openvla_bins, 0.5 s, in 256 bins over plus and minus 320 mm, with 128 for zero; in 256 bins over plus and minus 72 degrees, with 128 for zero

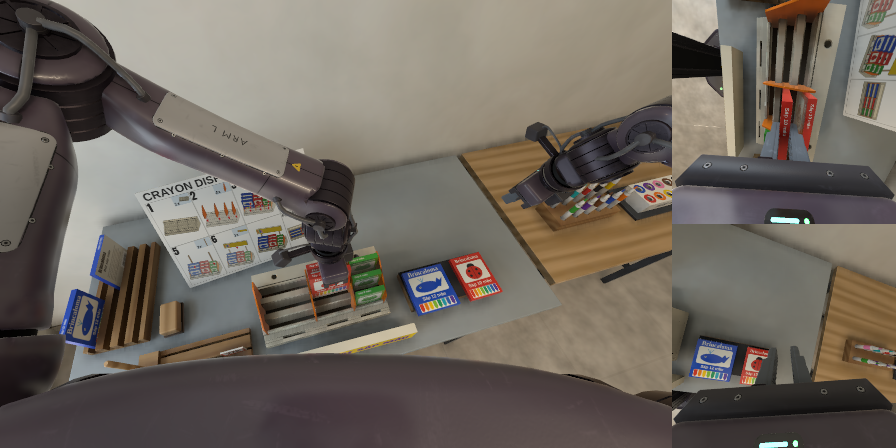R 397 -65 614, 0 17 99, 82 -56 10, 18. L -14 111 608, -1 54 84, -26 -82 52, 12. Base. Head 0 57. Camera 774, 0 -54 -84

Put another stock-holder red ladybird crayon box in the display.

128 128 128 128 128 128 43 128 138 143 128 128 128 0 128 128 128 128 128
